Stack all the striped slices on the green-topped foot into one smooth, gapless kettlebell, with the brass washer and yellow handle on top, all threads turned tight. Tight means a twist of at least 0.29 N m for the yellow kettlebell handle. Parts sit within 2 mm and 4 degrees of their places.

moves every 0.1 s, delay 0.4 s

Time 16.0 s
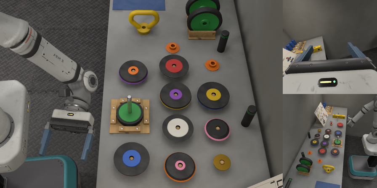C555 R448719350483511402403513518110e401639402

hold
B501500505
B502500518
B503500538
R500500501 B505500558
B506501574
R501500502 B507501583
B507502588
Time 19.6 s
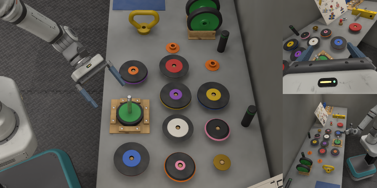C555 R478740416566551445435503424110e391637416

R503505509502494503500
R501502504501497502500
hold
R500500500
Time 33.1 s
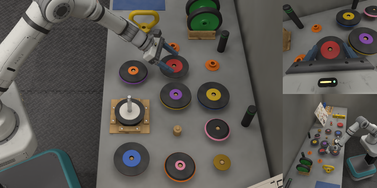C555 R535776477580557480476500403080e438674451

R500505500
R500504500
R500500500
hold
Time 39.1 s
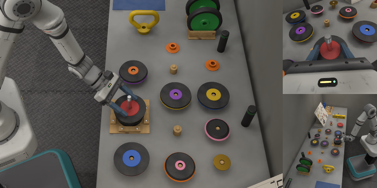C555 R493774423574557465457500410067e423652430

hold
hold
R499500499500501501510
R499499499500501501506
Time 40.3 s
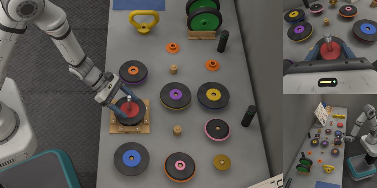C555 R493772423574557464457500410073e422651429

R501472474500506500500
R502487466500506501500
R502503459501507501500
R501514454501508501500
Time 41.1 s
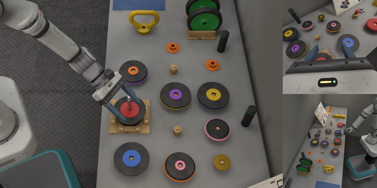C555 R494755402565560453442500419073e408641414

R500528466500505501500
R500527476500504500500
R500521487
R500514495500501500500
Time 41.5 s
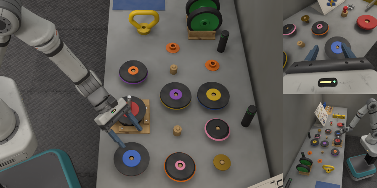C555 R495766382559561447433500426073e420646409

R499506500
hold
hold
hold
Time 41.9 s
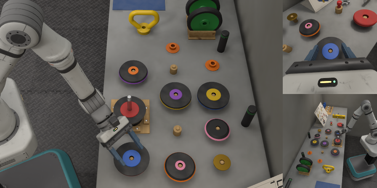C555 R495776375556561445430500429073e430652406

hold
hold
R501500501
hold
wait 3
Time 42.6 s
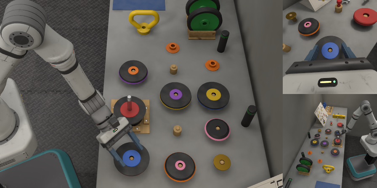C555 R495776375557561445430500429073e430652406

R500502499
R500504499
R500505499500501501500
R500505500
R500505500
R500504500
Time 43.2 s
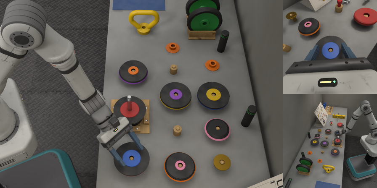C555 R495776375557561445430500429073e431653406

hold
R500500500
hold
hold
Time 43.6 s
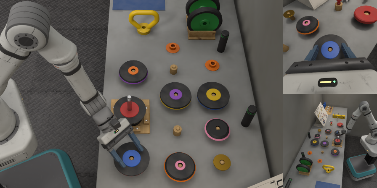C555 R495779375556561444429500429073e433654406

hold
hold
hold
R499500500500500500460
R499500500500500500460
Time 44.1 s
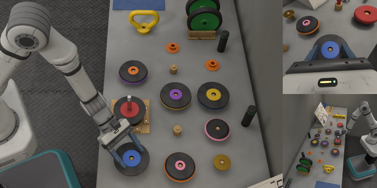C555 R495779375556562444429500429073e433654406

R500501500500500500460
R500501500500500500460
R500501500500500500490
R500501500501500500490
R500497500501500500490
R500491500
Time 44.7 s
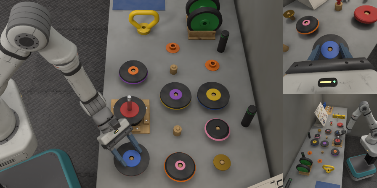C555 R495779375556561444429500429061e433654406

R500478501500499500500
R500463504499498499500
R499453511499496499500
R499453523500494499500
R499459533500492499500
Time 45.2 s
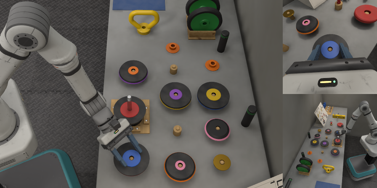C555 R495777375555563445429500429061e429651406

R499467542499491499500
R499474547499490499500
R499479550500489499500
R499483551500490499500
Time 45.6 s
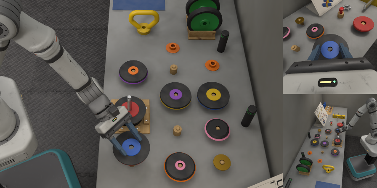C555 R495759382559563449434500425061e410642408

R499487551500491499500
R499492547499492499500
R498499539500494500500
R499505528500496500500
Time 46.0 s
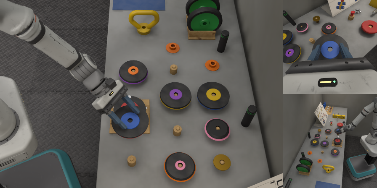C555 R494749402566562458446500416061e400638412

R500508515
R500507505500499499500
R499502501
hold
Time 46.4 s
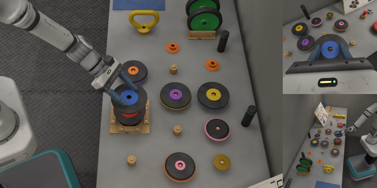C555 R493748420570563465455500411061e399639417

hold
R499498500
R499499500499500499500
R499501500499499499500
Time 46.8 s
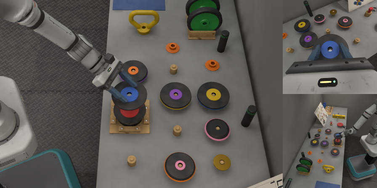C555 R493751423571562466456501410061e401639418

R499503501
R499504500
R499506500
R499508500
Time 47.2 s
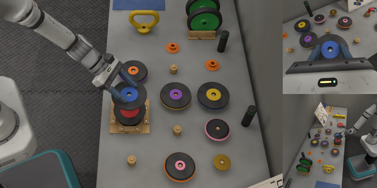C555 R493751423571562466457500410061e402640418

R499510500
R498513500
R498516499
R499521499
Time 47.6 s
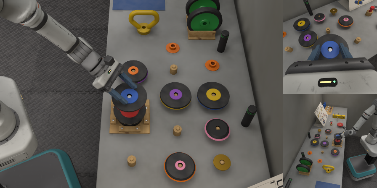C555 R493755423571562466457500410061e405641420

R499522500
R499521500
R499516500
R499511500
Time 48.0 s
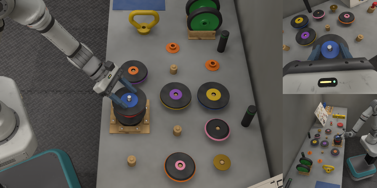C555 R493762423572561466457500410061e412644423

R499507500
R499503499
R499502500
R499501500499501500500
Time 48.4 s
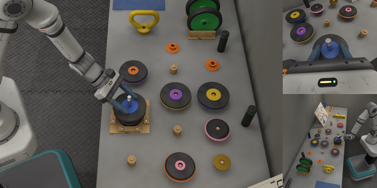C555 R493771423571561466457500410061e419649427

R499500500
hold
R499500499
hold
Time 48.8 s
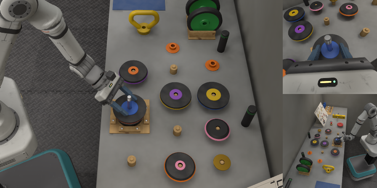C555 R493773423571561466457500410061e421650428

hold
R499501499500500500510
R499500499500500500505
R500499499
R500498500
R500494500
R500487500
R503472501500499500500
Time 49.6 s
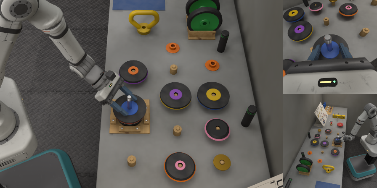C555 R493773423571561466457500410067e421650428

R508461502500498500500
R517462504500498499500
R527471506499498499500
R539485509499497499500
